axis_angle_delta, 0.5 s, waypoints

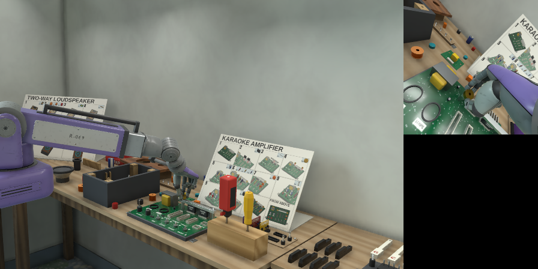R 613 -185 73, -1 1 -100, 98 18 -1, 16, tips 10 31 121, 24 61 122, 6 63 123, -8 29 69, -16 30 60. Base. Camera -519 -1331 646, 72 67 -21, 69 -73 3

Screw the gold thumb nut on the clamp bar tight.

position: 0.1 -0.1 0.0; rotation: -0.01 -0.02 -1.00 29.9; gripper: 0.0; thumb: 1.3 2.8 -1.2; index: -0.3 -1.3 -0.4; middle: -0.1 -1.6 -0.7; ring: 0.0 0.0 -0.5; little: 0.0 0.1 -0.2
base: 0.0 0.0 0.0
